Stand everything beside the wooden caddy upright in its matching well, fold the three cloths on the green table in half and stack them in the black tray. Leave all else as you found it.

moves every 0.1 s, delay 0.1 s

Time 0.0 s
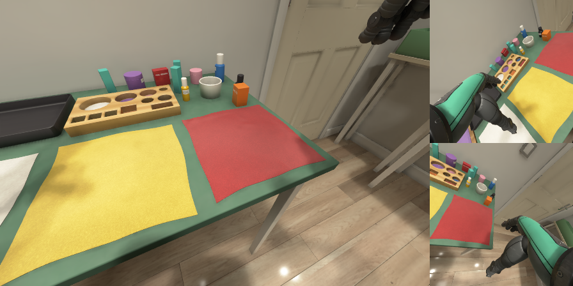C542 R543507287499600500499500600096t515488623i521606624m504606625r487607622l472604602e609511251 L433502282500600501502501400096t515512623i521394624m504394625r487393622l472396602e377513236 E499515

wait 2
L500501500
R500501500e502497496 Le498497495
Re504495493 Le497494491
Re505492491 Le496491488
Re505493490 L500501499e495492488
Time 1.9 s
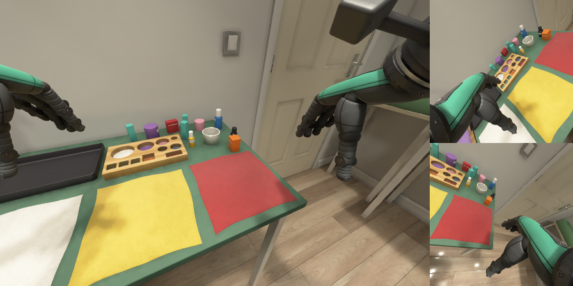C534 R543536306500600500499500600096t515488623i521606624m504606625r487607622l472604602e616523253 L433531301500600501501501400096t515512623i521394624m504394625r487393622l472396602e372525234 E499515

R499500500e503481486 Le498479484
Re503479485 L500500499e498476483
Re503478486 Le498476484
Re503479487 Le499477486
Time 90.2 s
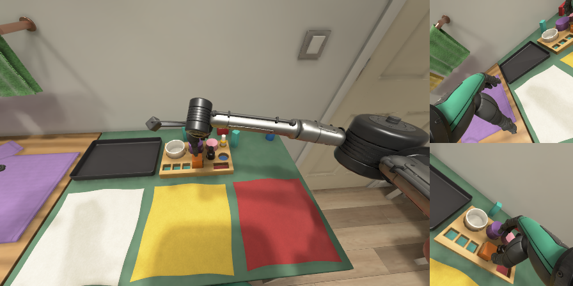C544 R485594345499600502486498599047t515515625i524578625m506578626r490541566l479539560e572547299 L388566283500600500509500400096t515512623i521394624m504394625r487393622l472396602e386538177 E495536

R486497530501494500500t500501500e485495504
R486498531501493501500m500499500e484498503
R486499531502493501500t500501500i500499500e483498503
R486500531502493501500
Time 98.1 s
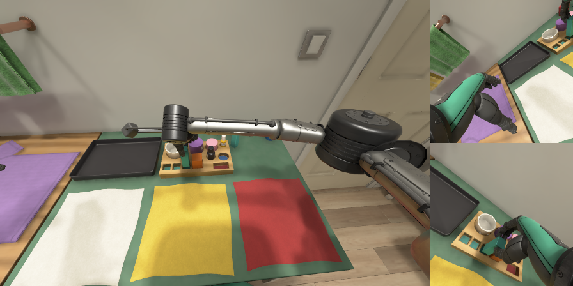C544 R476594338499600505491495599020t515529624i524564625m506564625r490542556l478542551e564547300 L388566283500600500509500400096t515512623i521394624m504394625r487393622l472396602e386538177 E495536

R499503501
R499504501500499500500
R499505501
R500506500e501499500
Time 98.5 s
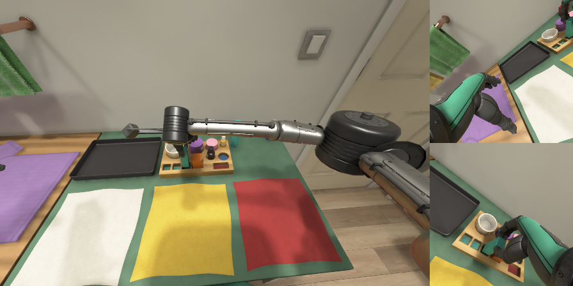C544 R476596339498600505490495599020t515529624i524564625m506564625r490542556l478542551e564548300 L388566283500600500509500400096t515512623i521394624m504394625r487393622l472396602e386538177 E495536

R500506500
R500505500
R500506500
R500506500
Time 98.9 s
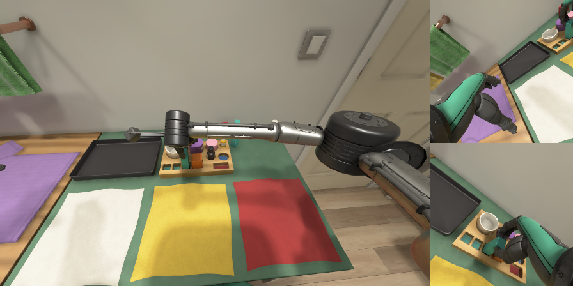C544 R476598339498600505490495599020t515529624i524564625m506564625r490542556l478542551e564548300 L388566283500600500509500400096t515512623i521394624m504394625r487393622l472396602e386538177 E495536

R500506500
R500505500
R500505500
R500505500
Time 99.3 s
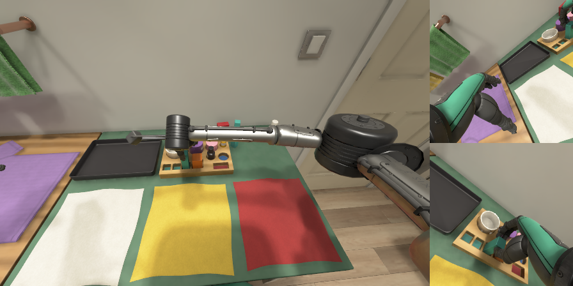C544 R476601339498600505490495599020t515529624i524564625m506564625r490542556l478542551e563550299 L388566283500600500509500400096t515512623i521394624m504394625r487393622l472396602e386538177 E495536

R500506500
R500505500
hold
R500500500
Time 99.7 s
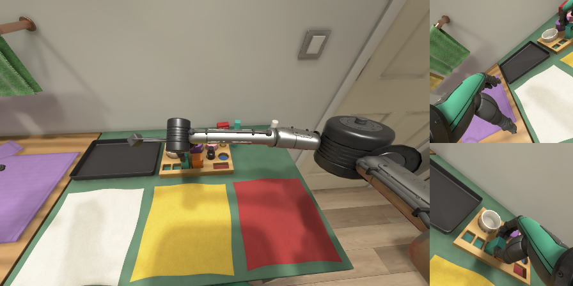C544 R476602339498600505490495599020t515529624i524564625m506564625r490542556l478542551e563550299 L388566283500600500509500400096t515512623i521394624m504394625r487393622l472396602e386538177 E495536

hold
R500500500
hold
hold
hold
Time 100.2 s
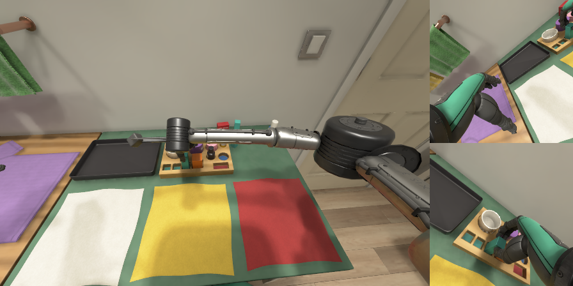C544 R476602339498600505490495599020t515529624i524564625m506564625r490542556l478542551e563550299 L388566283500600500509500400096t515512623i521394624m504394625r487393622l472396602e386538177 E495536

R501500500t501511497i499494498m500495498
Rt500502500i500499500m500499500
Rt500499500i500501500m500501500
Rt500499500i500502500m500502500
Rt500498500i500502500m500502500
Rt500498500i500503500m500503500
Rt500493500i500507500m500507500r500499502l500499502
Rr500499504l500499503
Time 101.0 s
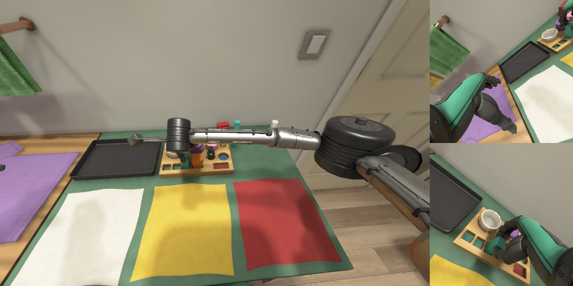C544 R476602339498600505490495599027t515526625i524568625m506568625r490542556l478542551e563550299 L388566283500600500509500400096t515512623i521394624m504394625r487393622l472396602e386538177 E495536

Rl501497504
Rr500499506l501499505
Rl500500503
Rr500499504l500500503
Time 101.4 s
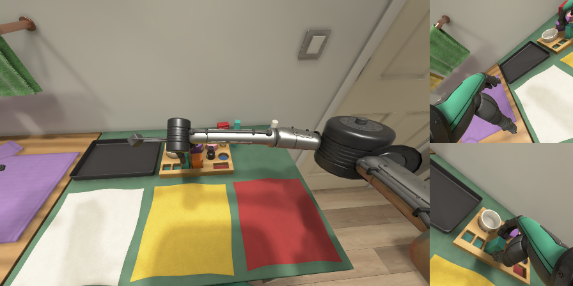C544 R476602339498600505490495599038t515520625i524573625m506573625r490541561l479539555e563550299 L388566283500600500509500400096t515512623i521394624m504394625r487393622l472396602e386538177 E495536

Rr500500502
Rr500500502l500499502
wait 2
R500498499
R500495499
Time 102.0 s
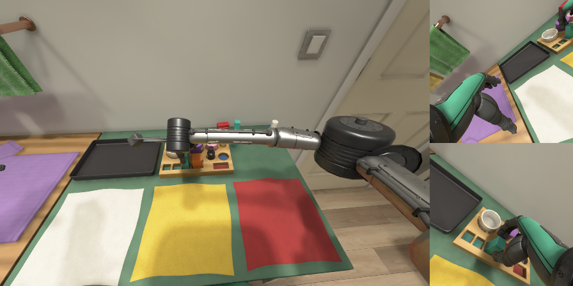C544 R476602339498600505490495599038t515520625i524573625m506573625r490540566l478539559e563550299 L388566283500600500509500400096t515512623i521394624m504394625r487393622l472396602e386538177 E495536

R500489500
R501485501
R503480502500499500500
R506478504499497500500
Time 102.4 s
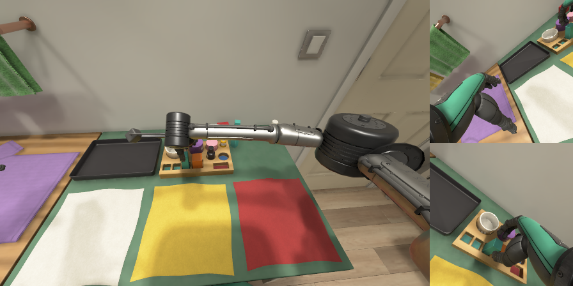C544 R476598339498600505490495599038t515520625i524573625m506573625r490540566l478539559e564549300 L388566283500600500509500400096t515512623i521394624m504394625r487393622l472396602e386538177 E495536

R515481510499493500500
R523488515499490500500m500501500
R529494520499488500500e533493494
R530497521499486500500e532493493
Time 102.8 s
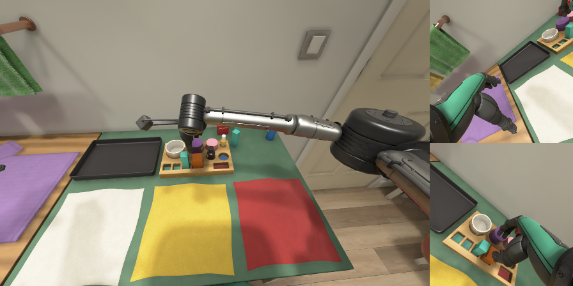C544 R481592347498600504480496598038t515520625i524573625m506574625r490540566l478539559e568547303 L386567286500600500509500400096t515512623i521394624m504394625r487393622l472396602e384538180 E495536

R530500521499486499500e531495491
R530501521499486499500e528498490
R530500521500487500500e525498490
R531500521499487500500e523498490
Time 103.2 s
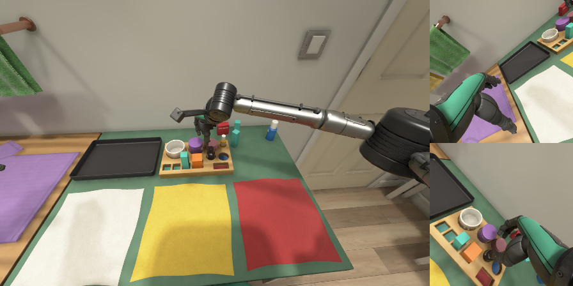C544 R495591352499600502461497592039t515520625i524573625m506574625r490540566l478539559e582544296 L388566283500600500509500400096t515512623i521394624m504394625r487393622l472396602e386538177 E495536

R531500521499487500500e520498491
R530500521499486500500t500499500i500501500e517498492
R530500521500486500500
R530499521500486500500
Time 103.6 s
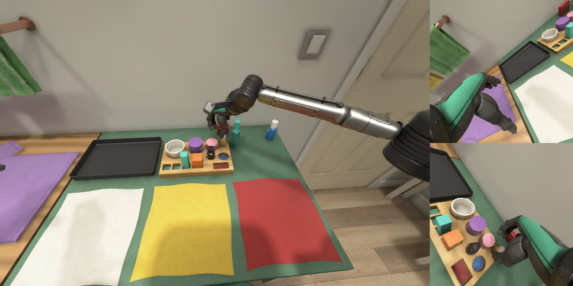C544 R508591361498600501443498582039t515519625i524574625m506574625r490540566l478539559e592543292 L388566283500600500509500400096t515512623i521394624m504394625r487393622l472396602e386538177 E495536

R530500521499486499500
R530502520499487499500
R527506519499487500500
R524513517500489500500
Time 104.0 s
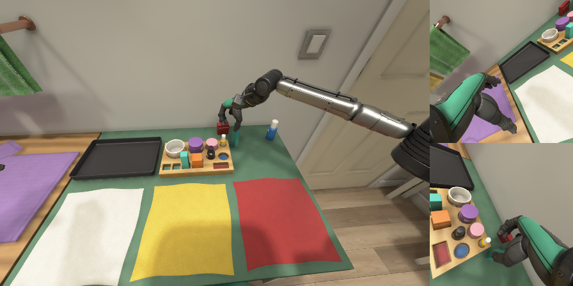C544 R519591368499600500431499572040t515519625i524574625m506574625r490540566l478539559e593543291 L388566283500600500509500400096t515512623i521394624m504394625r487393622l472396602e386538177 E495536

R516519511500493500500
R507524505500497499500
R501522501500499500500
R500518500
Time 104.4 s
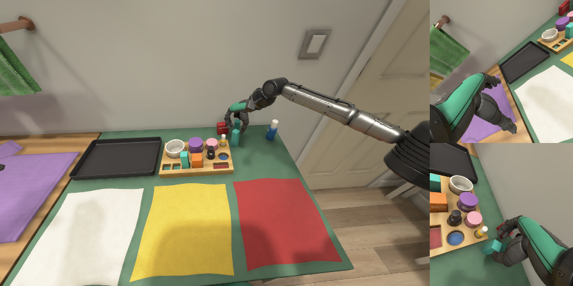C544 R524600372500600499424500565040t515519625i524574625m506574625r490540566l478539559e592548290 L388566282500600500509500400096t515512623i521394624m504394625r487393622l472396602e386538176 E495536

R500512499
R500508499
hold
hold
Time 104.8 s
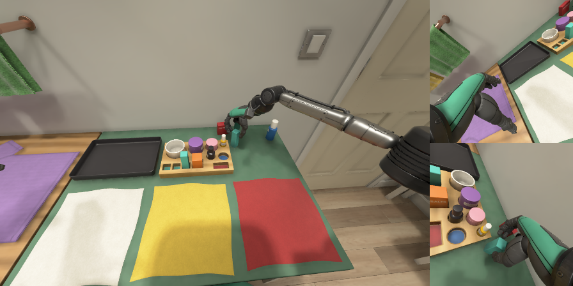C544 R524604372499600500424500566040t515519625i524574625m506574625r490540566l478539559e592550290 L388566283500600500509500400096t515512623i521394624m504394625r487393622l472396602e386538177 E495536

hold
Rt500504500i500497500m500497500
Rt500506500i500495500m500495500
Ri500495500m500495500
Rt500505500i500495500m500495500
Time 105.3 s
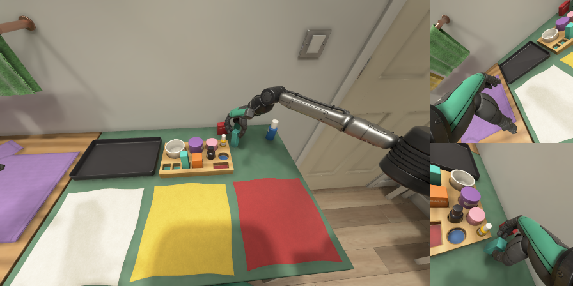C544 R524604372499600500424500566032t515523625i524571625m506571625r490540566l478539559e592550290 L388566283500600500509500400096t515512623i521394624m504394625r487393622l472396602e386538177 E495536

Rt500505500i500495500m500495500
Rt500505500i500495500m500495500
Rt500505500i500495500m500495500
Rt500501500i500499500m500499500
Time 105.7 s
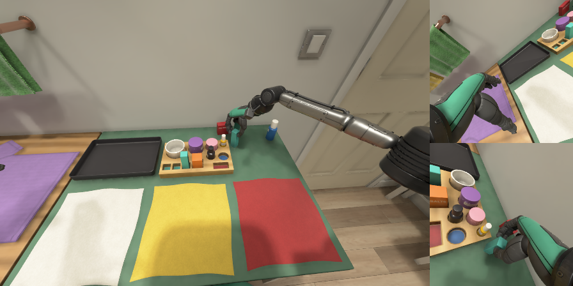C544 R524604372499600500425500566023t515528625i524565626m506565626r490540566l478539559e592550290 L388566283500600500509500400096t515512623i521394624m504394625r487393622l472396602e386538177 E495536

Rt501508498i499497499m500497499
Rt501515495i499495498m500495497r500500497l501501498
Rt502519494i499492497m500492496l501501497
Rt501517495r500500497
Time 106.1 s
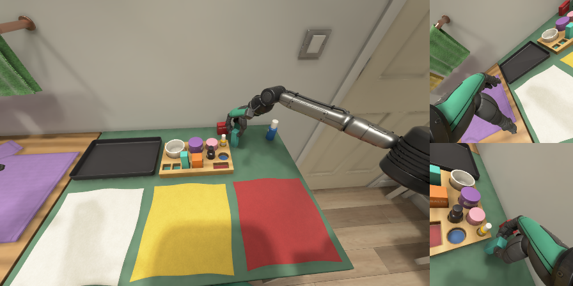C544 R524604372499600500425500566020t515530624i524565625m506565625r490540564l479539557e592550290 L388566283500600500509500400096t515512623i521394624m504394625r487393622l472396602e386538177 E495536

Ri499491498m500491497r500500497l501500498
Rr500500497l500500498
Rr500500497l500500498
hold
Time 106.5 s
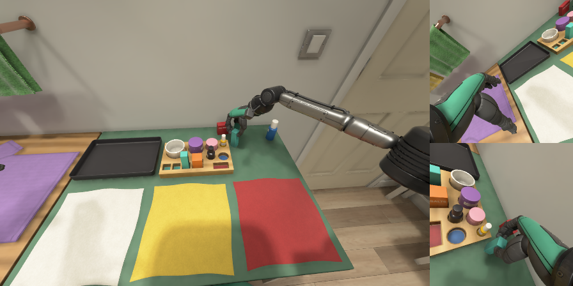C544 R524604372499600500425500566020t515530624i524565625m507565625r490540561l479540555e592550290 L388566283500600500509500400096t515512623i521394624m504394625r487393622l472396602e386538177 E495536

Rr500501497l500501498
hold
R500499500e500496501
R500497500t502517495r499501498l500501498
R501492500
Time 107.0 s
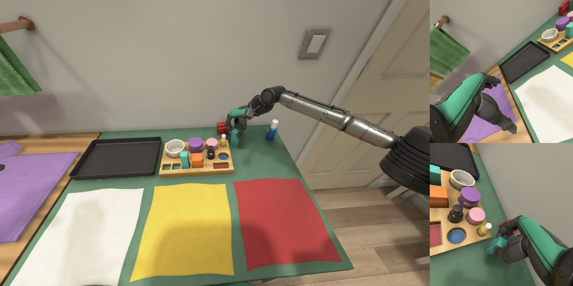C544 R524604372499600500424500566020t515530624i524564625m507565625r490541557l479541553e592548290 L388566283500600500509500400096t515512623i521394624m504394625r487393622l472396602e386538177 E495536

R501487500
R500481500r500502499
R500476500
R500471500
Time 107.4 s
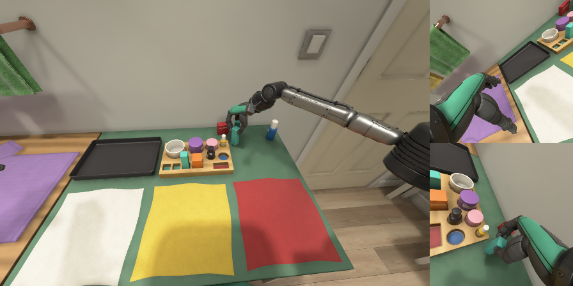C544 R524600372499600500425500566020t515530624i524565625m507565625r490542556l478541551e593547290 L388566283500600500509500400096t515512623i521394624m504394625r487393622l472396602e386538177 E495536

R500467500
R500464500
R499463499
R493468495500502499500e500484502
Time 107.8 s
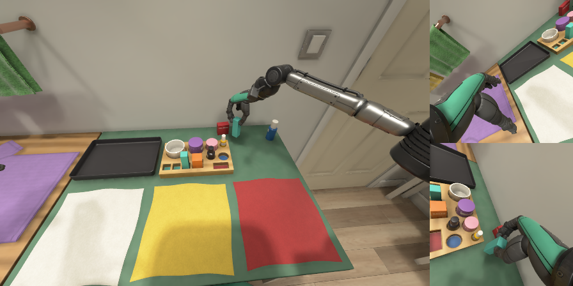C544 R524587372499600500425499566020t515530624i524565625m507565625r490543556l478541551e593543291 L388566283500600500509500400096t515512623i521394624m504394625r487393622l472396602e386538177 E495536

R483477489500506499500e499485502
R475487484500510500500
R470494482500511501500
R469499481500512501500
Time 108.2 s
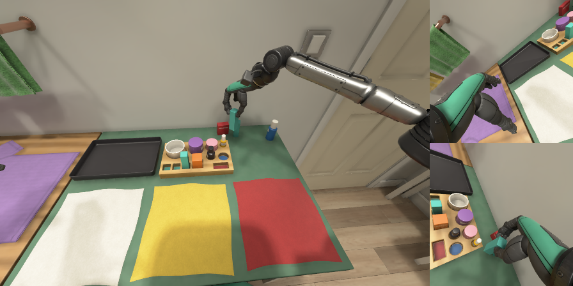C544 R519577369500600500430500571020t515530624i524565625m507565625r490543556l478541551e593538291 L388566283500600500509500400096t515512623i521394624m504394625r487393622l472396602e386538177 E495536

R468500481500512500500
R469500480501512500500
R468499480501512500500
R469500480501512500500
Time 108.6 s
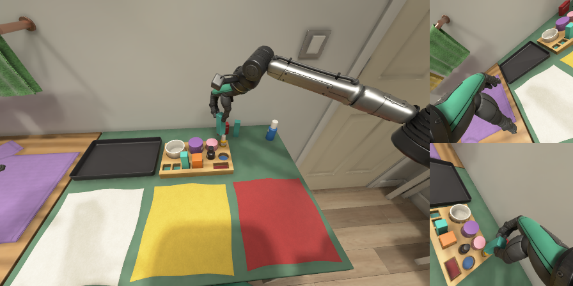C544 R506577361499600500442499581020t515530624i524565625m507565625r490543556l478541551e590537293 L388566283500600500509500400096t515512623i521394624m504394625r487393622l472396602e386538177 E495536

R468499480500512500500e481495509
R468500480500512500500e479494509
R468500480500512501500
R469500480501512501500
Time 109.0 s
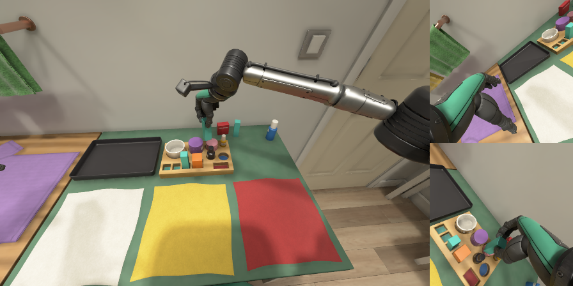C544 R493577353499600501456498590020t515530624i524565625m507565625r490543556l478541551e582535297 L388566283500600500509500400096t515512623i521394624m504394625r487393622l472396602e386538177 E495536

R469500480501512500500
R468499480500512500500
R468499481500512500500
R468500481501512500500e465496505
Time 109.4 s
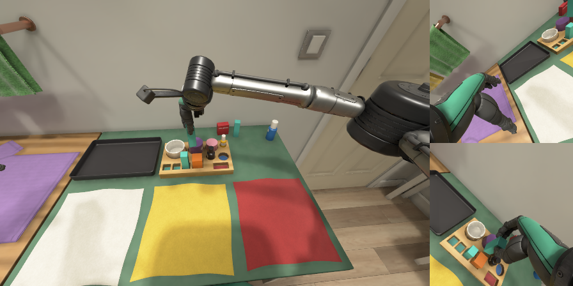C544 R481577345498600502472497596020t515530624i524564625m507565625r490543556l478541551e571535300 L388566283500600500509500400096t515512623i521394624m504394625r487393622l472396602e386538177 E495536

R469502480501512500500e463496504
R474510483500510500500e469501502
R483522489500506500500e479509501
R492529496500503500500e490513499
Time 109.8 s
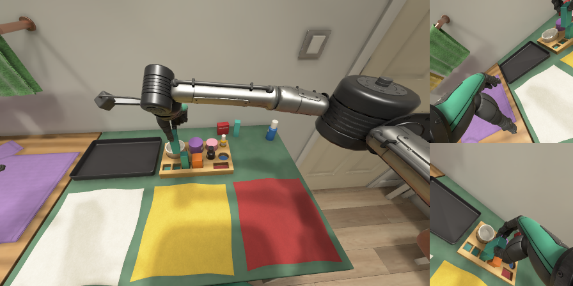C544 R468580337498600503489497599020t515530624i524564625m507565625r490543556l478541551e555535302 L388566283500600500509500400096t515512623i521394624m504394625r487393622l472396602e386538177 E495536

R498530498e497514499
R500525499e500512499
R501522499e501510499
R500515500
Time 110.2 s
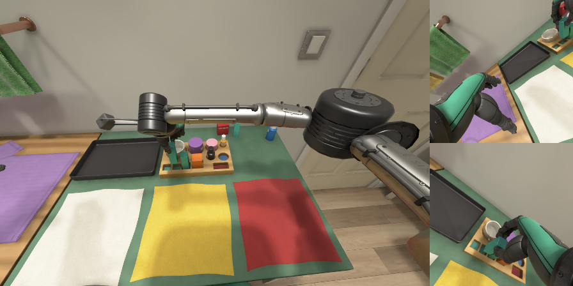C544 R466591337498600503490497599020t515530624i524564625m507565625r490543556l478541551e554540301 L388566283500600500509500400096t515512623i521394624m504394625r487393622l472396602e386538177 E495536

R500510500
R500506500500500501500
hold
hold
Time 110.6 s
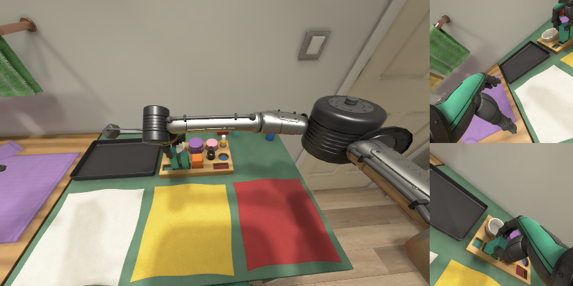C544 R466595337498600503490497599020t515530624i524564625m507565625r490543556l478541551e554542301 L388566283500600500509500400096t515512623i521394624m504394625r487393622l472396602e386538177 E495536

hold
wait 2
R501501502500501500500
R501502503
R501504503
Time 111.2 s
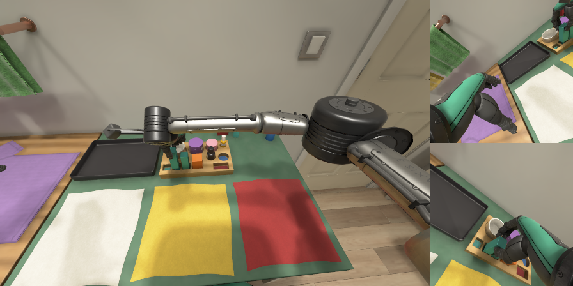C544 R466595337497600503491497600020t515530624i524564625m507565625r490543556l478541551e555542301 L388566283500600500509500400096t515512623i521394624m504394625r487393622l472396602e386538177 E495536

R500505502
R500505502
R500505501
R500505500
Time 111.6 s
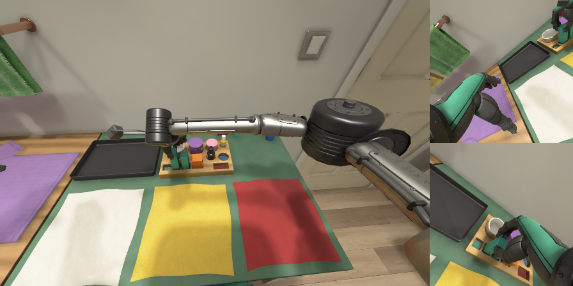C544 R467597338498600503491497600020t515530624i524564625m507565625r490543556l478541551e554543301 L388566283500600500509500400096t515512623i521394624m504394625r487393622l472396602e386538177 E495536

R500506500
R500506500
R500506500500501500500
R500506499
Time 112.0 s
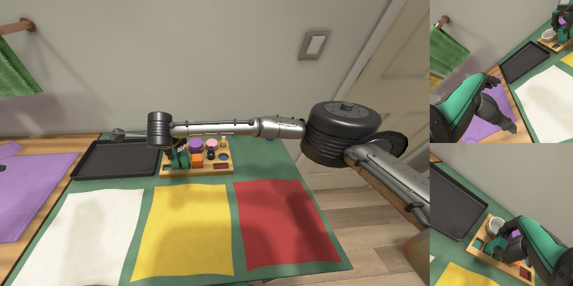C544 R467600338498600503491497600020t515530624i524564625m507565625r490543556l478541551e554544301 L388566283500600500509500400096t515512623i521394624m504394625r487393622l472396602e386538177 E495536

R500506499
R500506500
R500505500
R500504500t503517495m499491497
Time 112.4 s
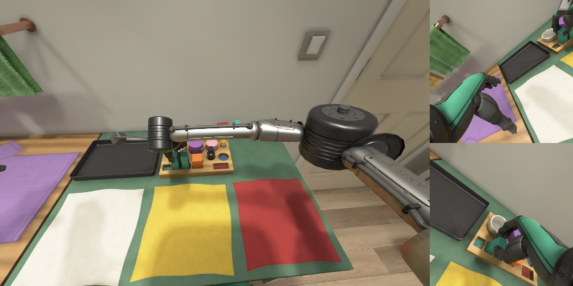C544 R467602338498600503492497600020t515530624i524564625m507565625r490543556l478541551e554545301 L388566283500600500509500400096t515512623i521394624m504394625r487393622l472396602e386538177 E495536

R500503500
hold
R500500500
hold
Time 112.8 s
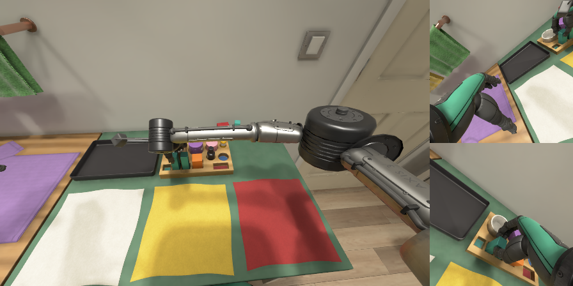C544 R466603338498600503492497600020t516529624i524564625m506564625r490543556l478541551e554546301 L388566283500600500509500400096t515512623i521394624m504394625r487393622l472396602e386538177 E495536

R500500500
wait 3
Rt501512497i499494498m500494498
Rt500503499i500498499m500498499
Rt500499500i500501500m500501500
